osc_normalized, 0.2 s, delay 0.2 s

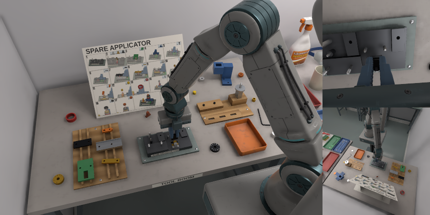R 418 241 869, 0 0 -100, -1 -100 0, 11. Base. Camera -194 429 1677, 68 -16 -72, -25 -97 -2

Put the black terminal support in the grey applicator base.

[0.002, -0.003, -0.015, 0.000, 0.000, 0.000, 1.00, 0.000, 0.000, 0.000]
